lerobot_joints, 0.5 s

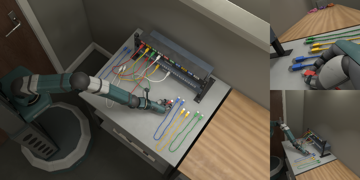R joints 45 66 74 -25 69, 652 -530 811, 85 -4 -53, -5 -100 0, 2, tips 17 35 124, 16 59 125, 6 44 66. Torso joints 573. Base. Camera 110 -866 2480, 25 29 -92, 75 -67 -1
{"j1.pos": 44.5, "j2.pos": 66.5, "j3.pos": 73.7, "j4.pos": -25.1, "j5.pos": 69.2, "grip.pos": 2, "thumb_x.pos": 16.5, "thumb_y.pos": 34.6, "thumb_z.pos": 123.6, "index_x.pos": 16.4, "index_y.pos": 58.8, "index_z.pos": 125.1, "middle_x.pos": 6.4, "middle_y.pos": 43.9, "middle_z.pos": 65.8, "t1.pos": 572.9, "forward.pos": 0.0, "left.pos": 0.0, "turn_left.pos": 0.0}

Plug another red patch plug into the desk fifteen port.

{"j1.pos": 43.7, "j2.pos": 60.2, "j3.pos": 79.5, "j4.pos": -24.5, "j5.pos": 68.8, "grip.pos": 0, "thumb_x.pos": 16.6, "thumb_y.pos": 40.8, "thumb_z.pos": 122.0, "index_x.pos": 17.0, "index_y.pos": 50.9, "index_z.pos": 122.6, "middle_x.pos": 6.4, "middle_y.pos": 44.9, "middle_z.pos": 62.7, "t1.pos": 572.9, "forward.pos": 0.1, "left.pos": 0.0, "turn_left.pos": 0.0}
